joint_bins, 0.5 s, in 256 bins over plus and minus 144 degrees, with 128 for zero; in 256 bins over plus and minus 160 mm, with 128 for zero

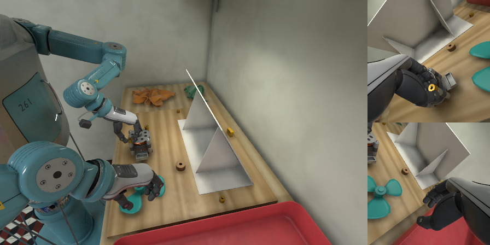R joints 76 83 -80 128 64 -49 29, 429 -308 166, 0 0 -100, 92 39 0, 32, tips 15 23 124, 24 70 125, 6 70 126. L joints 81 4 -99 113 39 -105 117, 390 -31 113, 0 0 -100, -98 -19 0, 12, tips 15 -30 124, 24 -56 126, 6 -57 125. Torso joints 317. Base. Camera 482 -544 547, 16 79 -60, 98 -20 1

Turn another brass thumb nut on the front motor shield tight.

128 128 128 128 128 128 128 84 128 128 128 128 128 128 128 128 128 133 136 124 134 126 148 108 0 128 120 126 128 133 127 128 129 126 128 128 128 128
